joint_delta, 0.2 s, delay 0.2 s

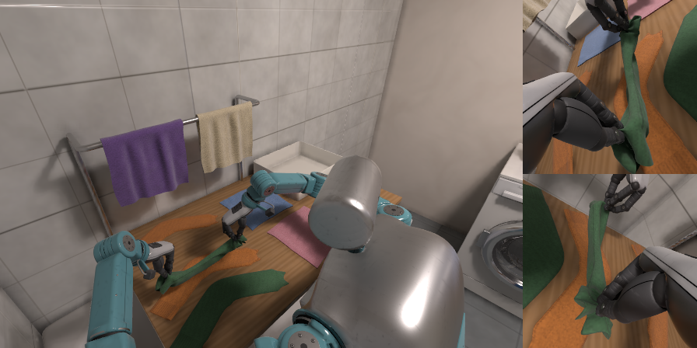R joints 100 20 -66 103 71 -79 26, 538 22 112, 0 0 -100, 59 80 0, 0, tips 13 39 125, 19 50 125, 4 50 125. L joints 106 55 -73 86 111 -76 -39, 590 257 113, 0 0 -100, -34 94 0, 0, tips 14 -38 125, 20 -49 125, 4 -49 125. Torso joints 134. Base. Camera 30 456 762, 57 -64 -51, -75 -66 -1

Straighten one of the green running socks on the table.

R500500501505500498504501t504523491i501485493m501493496 L498505502507502499502500t504476491i500515494m500505497
